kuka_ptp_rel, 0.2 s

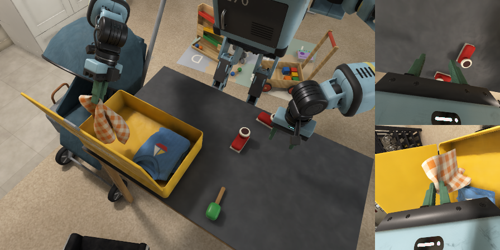R joints 99 43 -86 91 50 -62 145, 662 -250 244, 63 0 -78, -77 -3 -63, 11. L joints 100 60 -101 113 -103 74 55, 426 304 142, 1 0 -100, 0 -100 0, 58. Torso joints 459. Base. Camera 927 246 806, -48 -30 -82, -53 85 0

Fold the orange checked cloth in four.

R: PTP_REL {A1 -0.69, A2 -0.52, A3 0.18, A4 -1.11, A5 -1.35, A6 0.73, A7 1.32}
R: GRIP(6.1)
